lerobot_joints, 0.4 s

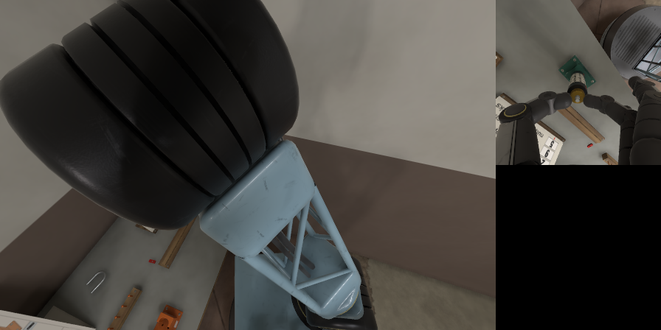R joints -82 26 -48 130 33 37 164, 423 315 124, 0 0 -100, -89 -45 0, 17, tips 0 -23 158, 30 94 176, 0 18 160, -30 94 176. Torso joints 452. Base. Camera 17 200 820, 64 -3 -76, -4 -100 0
{"j1.pos": -81.9, "j2.pos": 26.0, "j3.pos": -47.6, "j4.pos": 129.6, "j5.pos": 32.8, "j6.pos": 36.8, "j7.pos": 163.6, "grip.pos": 11, "thumb_x.pos": 0.0, "thumb_y.pos": -22.5, "thumb_z.pos": 158.2, "index_x.pos": 30.3, "index_y.pos": 94.0, "index_z.pos": 175.9, "middle_x.pos": 0.0, "middle_y.pos": 18.0, "middle_z.pos": 160.3, "ring_x.pos": -30.3, "ring_y.pos": 94.2, "ring_z.pos": 175.9, "t1.pos": 452.2, "forward.pos": 0.0, "left.pos": 0.0, "turn_left.pos": 0.0}

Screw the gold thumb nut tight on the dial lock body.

{"j1.pos": -78.2, "j2.pos": 24.5, "j3.pos": -43.1, "j4.pos": 129.6, "j5.pos": 29.2, "j6.pos": 35.6, "j7.pos": 140.3, "grip.pos": 13, "thumb_x.pos": 0.0, "thumb_y.pos": -23.5, "thumb_z.pos": 158.2, "index_x.pos": 30.3, "index_y.pos": 94.1, "index_z.pos": 175.9, "middle_x.pos": 0.0, "middle_y.pos": 19.0, "middle_z.pos": 160.3, "ring_x.pos": -30.3, "ring_y.pos": 94.3, "ring_z.pos": 175.8, "t1.pos": 452.6, "forward.pos": 0.0, "left.pos": 0.0, "turn_left.pos": 0.0}
